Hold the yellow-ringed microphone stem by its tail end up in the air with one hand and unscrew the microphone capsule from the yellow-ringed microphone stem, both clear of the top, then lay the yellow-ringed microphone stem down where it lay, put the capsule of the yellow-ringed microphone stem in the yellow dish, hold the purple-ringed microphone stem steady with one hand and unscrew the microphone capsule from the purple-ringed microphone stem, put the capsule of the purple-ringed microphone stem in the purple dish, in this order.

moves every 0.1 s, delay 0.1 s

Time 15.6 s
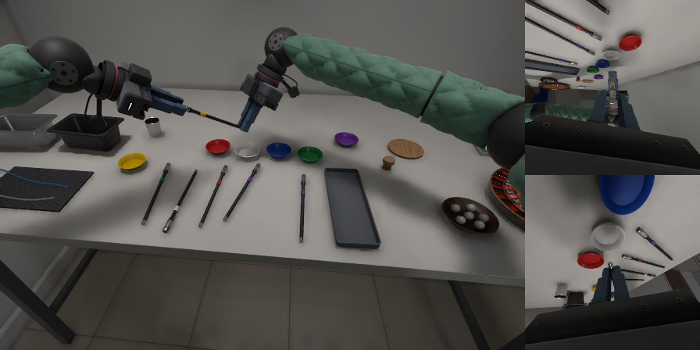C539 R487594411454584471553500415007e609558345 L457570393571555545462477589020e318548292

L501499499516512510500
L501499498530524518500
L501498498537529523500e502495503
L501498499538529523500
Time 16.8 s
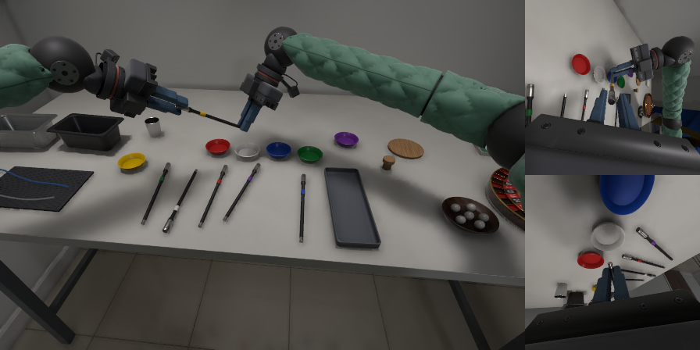C539 R487594411454584471553500415007e609558345 L457570393571555544570439463020e318548292

L501498498537529523500e502494503
L501499498538529523500
L501497499538529523500
L500499499538529523500
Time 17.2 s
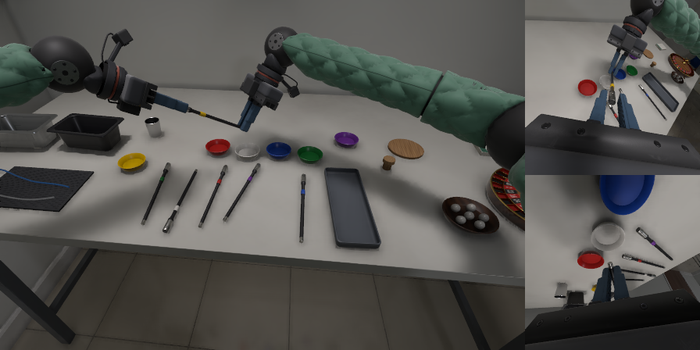C539 R487594411454584471553500415007e609558345 L457570393571555545554499416020e318547292

L500499499537529523500
L501498498537529523500
L501498498538529524500
L501499499539529523500
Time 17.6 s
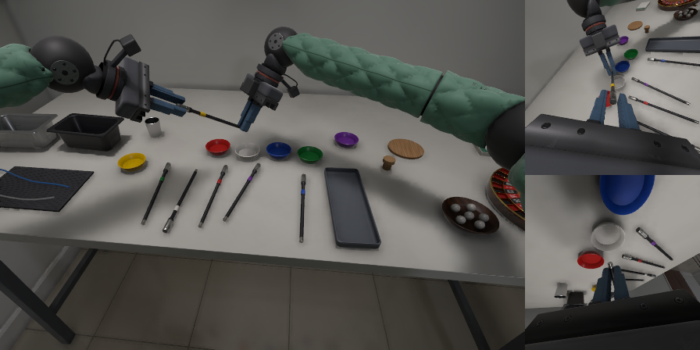C539 R487594411454584471553500415007e609558345 L457570393571555544505559419020e318548292

L501498499538529523500
L501498498538529523500
L501498498537529523500
L501498499538529523500e502495503
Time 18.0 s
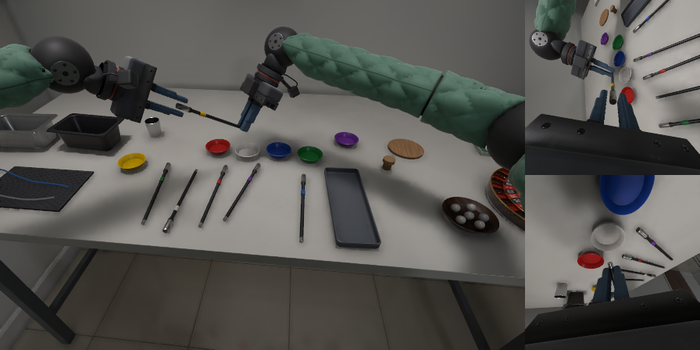C539 R487594411454584471553500415007e609558345 L457570393571555545453584472020e318548292

L501498499538530523500
L501497498535527522480
L501499498522516514500
L501499499507505504500
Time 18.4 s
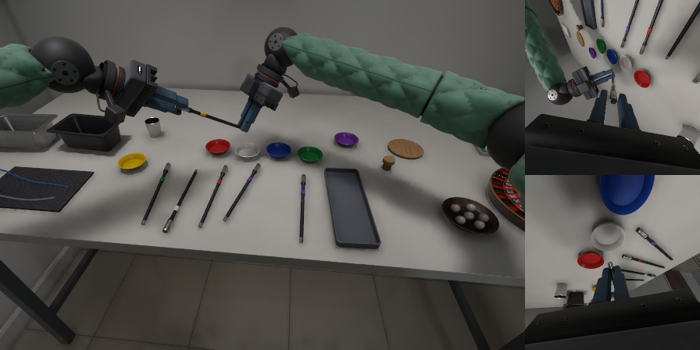C539 R487594411454584471553500415007e609558345 L457570393570555545429561536020e318548292

hold
L501498499497498498500
L501498498483487489500
L501498498468475480500
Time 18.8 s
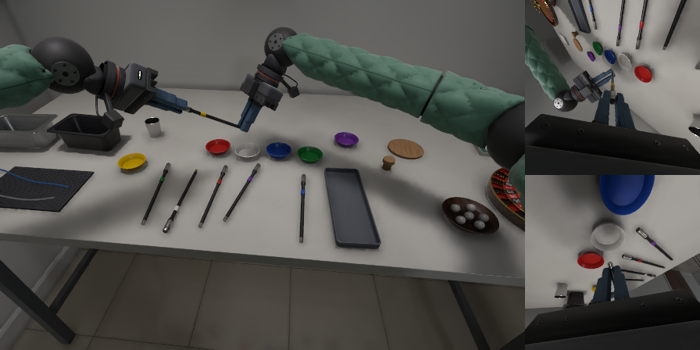C539 R487594411454584471553500415007e609558345 L457570393571555544430563533011e318548292

L500498498462470477500
L500498499461470476500
L501498499461470476500
L501498498461470476500
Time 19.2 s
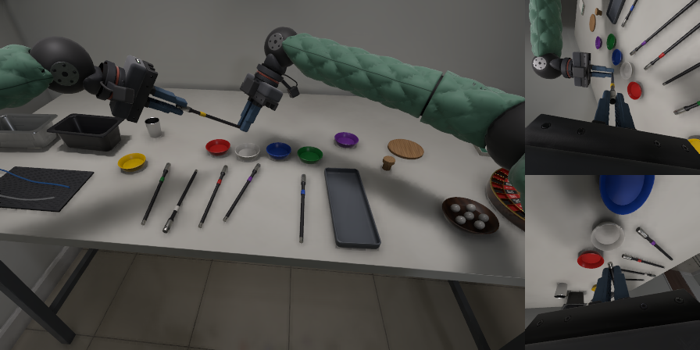C539 R487594411454584471553500415007e609558345 L457570393571555545458583464011e318548292

L501498498460469476500
L500498498460469476500e501496502
L500498498462470476500
L500497498461469476500
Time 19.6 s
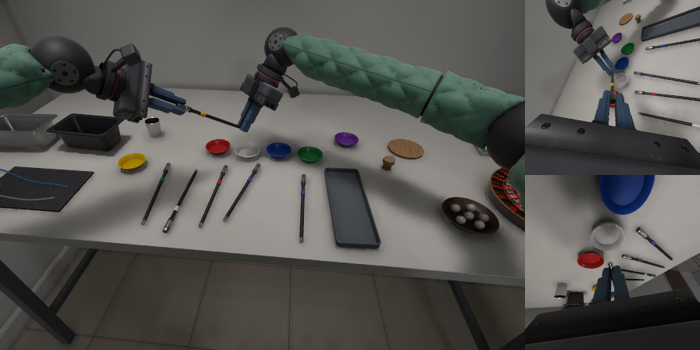C539 R487594411454584471553500415007e608558345 L457570393570555545515550415011e318548292

L500498498461470476500
L500498499461470476500
L500498498461470476500
L500498498461470476500
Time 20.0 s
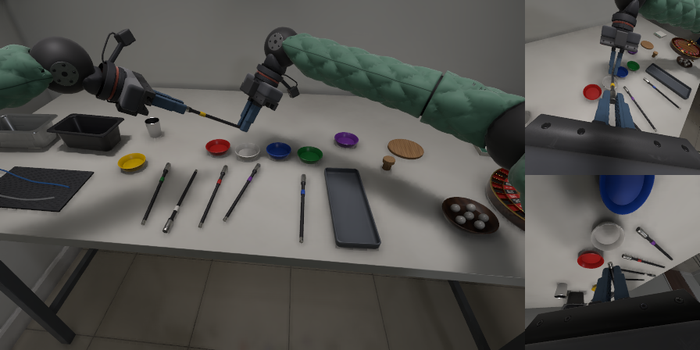C539 R487594411454584471553500415007e608558345 L457570393570555544561485422011e318548292

L500498498460469476500
L500498498460469476500e501496502
L500497498461470476500
L500497498461470476500
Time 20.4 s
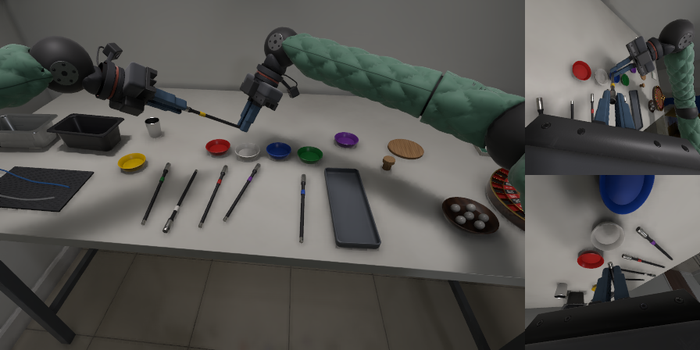C539 R487594411454584471553500415007e608558345 L457570393571555544568429481011e318548292

L500498498461469476500
L500498498460469476500
L500498498461470476500
L500498498460469475500
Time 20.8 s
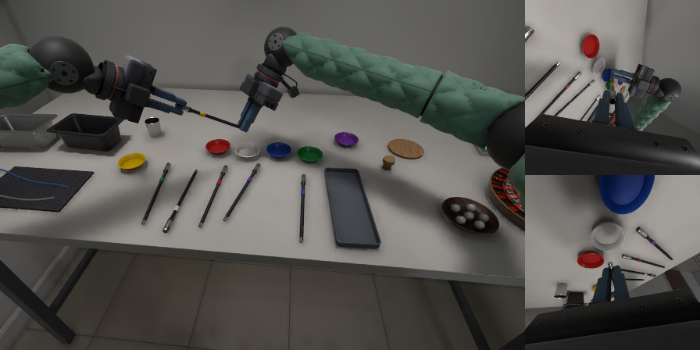C539 R487594411454584471553500415007e608558345 L457570393571555544530420552011e318548292

L499497498460469475500
L499497498463471478500e502495502
L500498498477482486500
L500497498
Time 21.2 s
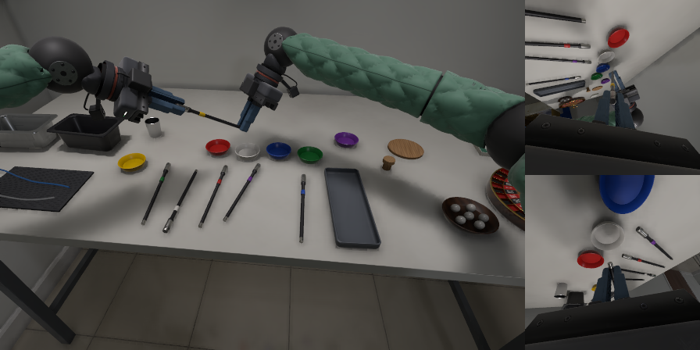C539 R487594411454584471553500415007e609558345 L457570393571555544476460588011e318547292

hold
L500498498500500500500
L500498498
hold
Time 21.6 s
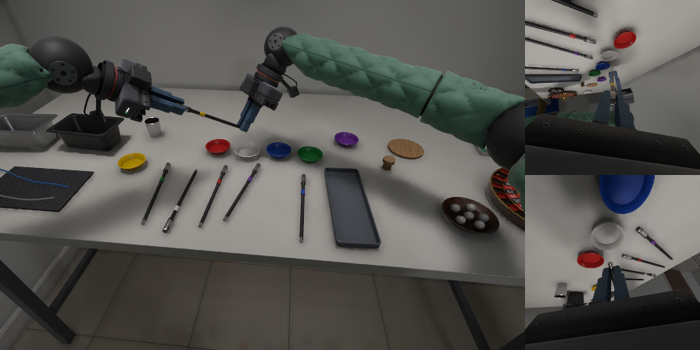C539 R487594411454584471553500415007e608558345 L457570393571555544473463589011e318547292

L500498498501500501510
L501498498501500501509
L501499499
L501499499
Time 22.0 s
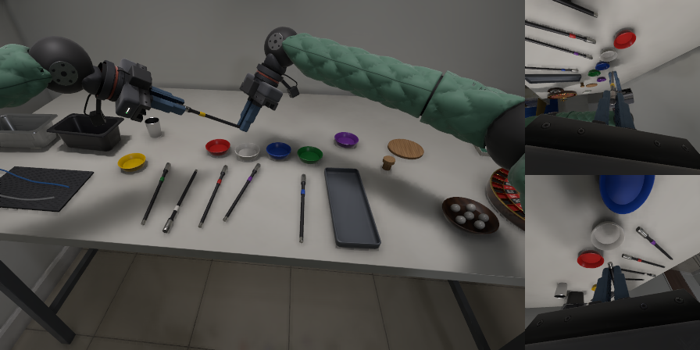C539 R487594411454584471553500415007e609558345 L457570393570555545473463589020e318547292

L501499499503503502500
L501498498517513510500
L501498499531524519500
L501498499538529523500
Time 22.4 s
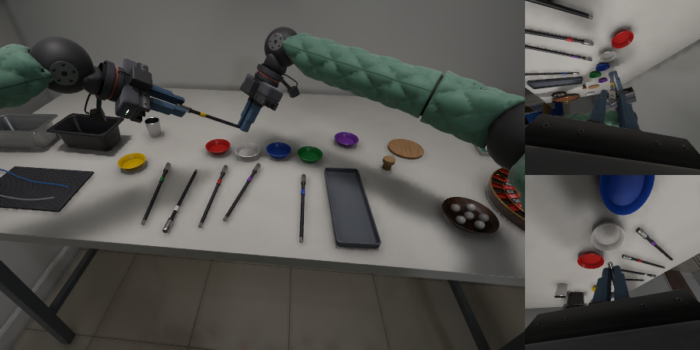C539 R487594411454584471553500415007e609558345 L457570393571555545489446583020e318548292

L501498499540531524500
L501499498539530524500
L501498498539530524500
L501499498539530524500
